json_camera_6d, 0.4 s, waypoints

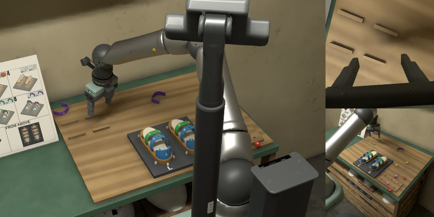R -216 -6 1737, -15 71 69, 62 -47 62, 75. Base. Camera 1141, -1 -80 -61
{"arm": {"position": [-0.216, -0.006, 1.737], "rotation": [-0.767, -0.525, 0.370, 0.624, -0.475, 0.621], "gripper": 0.075}, "base": [0.000, 0.000, 0.000]}

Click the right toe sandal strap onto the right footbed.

{"arm": {"position": [-0.305, -0.034, 1.790], "rotation": [-0.694, -0.708, -0.126, 0.428, -0.547, 0.719], "gripper": 0.075}, "base": [0.000, 0.000, 0.000]}
